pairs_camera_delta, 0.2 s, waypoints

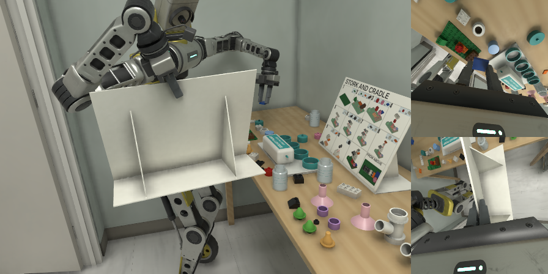R -71 -115 768, 32 66 68, 28 62 -73, 3. L 274 -173 1433, -13 98 18, 65 22 -73, 31. Base. Camera 552, -9 -93 -36

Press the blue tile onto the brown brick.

R: position x=+0 y=-1 z=+0 rotation rx=+0.1 ry=+0.0 rz=-0.1 grip=-2 | L: position x=-12 y=+22 z=+1 rotation rx=+0.5 ry=+5.1 rz=+2.0 grip=-10 | base forward=+0 left=+0 turn_left=+0.0
